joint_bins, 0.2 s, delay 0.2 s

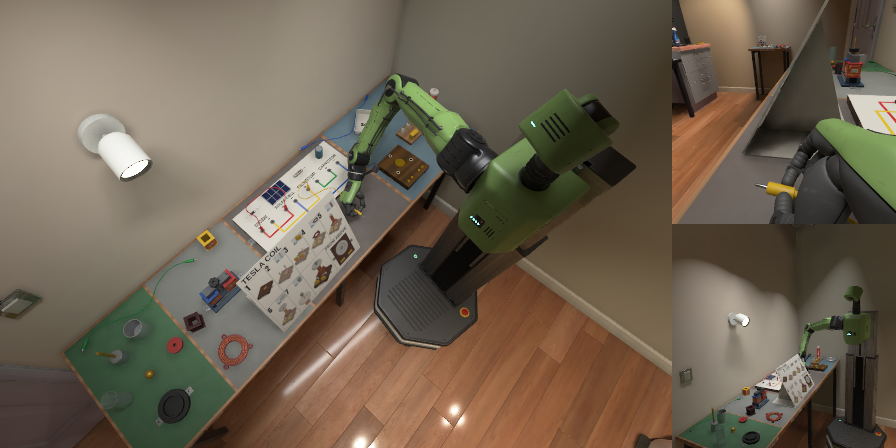R joints -60 70 93 31 84, 218 -365 38, -2 58 -82, 99 11 5, 1, tips 18 35 106, 19 56 107, 7 45 62, -10 43 56. Torso joints 720. Base. Camera 664 82 1238, -26 -35 -90, -81 59 1

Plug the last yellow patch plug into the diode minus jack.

141 134 115 135 112 0 129 131 126 129 125 126 128 128 128 128 128 128 128 128 128 128
